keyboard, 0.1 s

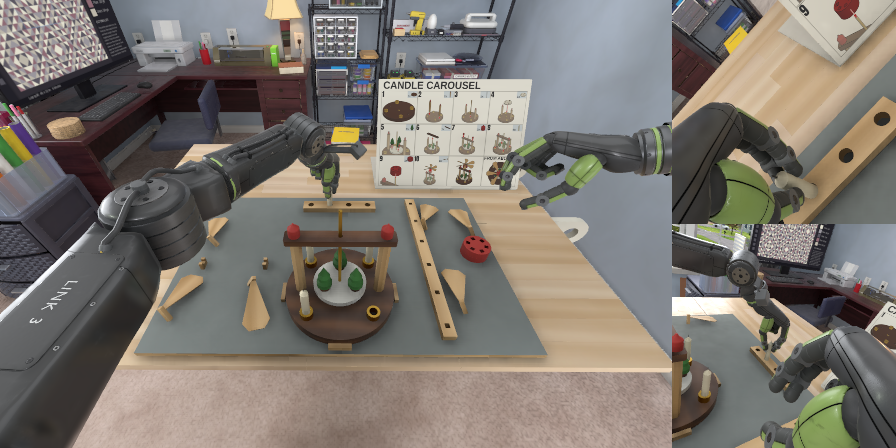R 281 262 364, -55 83 -2, -59 -37 72, 24, tips 15 27 124, 24 66 125, 6 66 125, -10 40 66, -21 39 60. L -18 429 603, 0 100 0, -26 0 -97, 6, tips 15 -36 124, 24 -57 125, 7 -57 125, -9 -40 59, -21 -40 54. Base. Head 0 42. Camera 501, 0 67 74, 100 0 0

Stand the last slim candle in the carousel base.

L> r10 x6 index 0 0 -1 ring 0 -1 -1
